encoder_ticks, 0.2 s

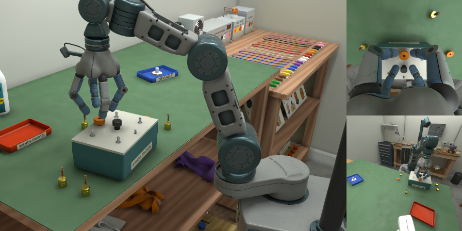R joints -33 22 15 60 0 104 153, 564 165 1194, 0 0 -100, -78 -62 0, 47, tips 0 -33 157, 33 0 157, 0 33 157, -33 0 157. Torso joints 595. Base. Camera 150 1064 1653, 21 -87 -44, -97 -26 5
1668,2299,2223,2734,2049,3234,3788,47,0,-33,157,33,0,157,0,33,157,-33,0,157,595,0,0,2048

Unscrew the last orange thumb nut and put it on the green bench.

1655,2317,2206,2806,2050,3180,3782,39,0,-29,157,29,0,157,0,29,157,-29,0,157,595,0,0,2048
